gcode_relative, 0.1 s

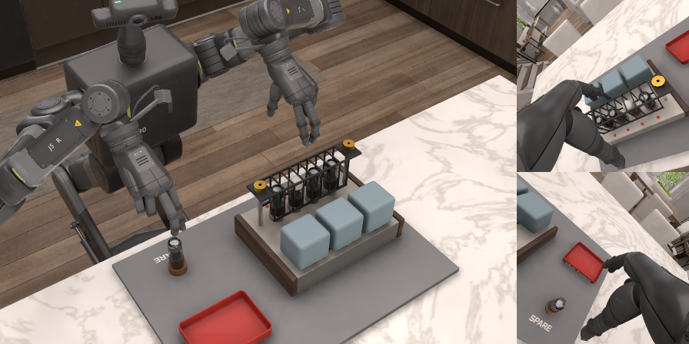R 491 -221 222, 0 0 -100, 100 0 0, 96, tips 15 -12 123, 23 106 124, 6 106 125, -10 40 66, -21 39 60. L 484 104 250, 0 0 -100, -100 0 0, 96, tips 15 12 123, 23 -106 124, 6 -106 125, -10 -40 66, -21 -39 60. Base. Camera 1252 -612 1076, -57 47 -67, 64 77 -1

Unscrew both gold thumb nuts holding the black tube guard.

T1 G91 G1 X-0.1 Y1.7 Z0.7 A0.0 B0.1 C-0.5 S96.0
T1 M100 (thumb) 0.2 2.7 0.9
T1 M100 (index) 0.2 -6.0 1.0
T1 M100 (middle) 0.2 -3.0 0.0
T2 G91 G1 X0.8 Y1.6 Z0.0 A0.0 B0.0 C-1.0 S96.0
T2 M100 (thumb) 0.1 -2.7 0.9
T2 M100 (index) 0.1 6.1 1.1
T2 M100 (middle) 0.0 3.0 0.0
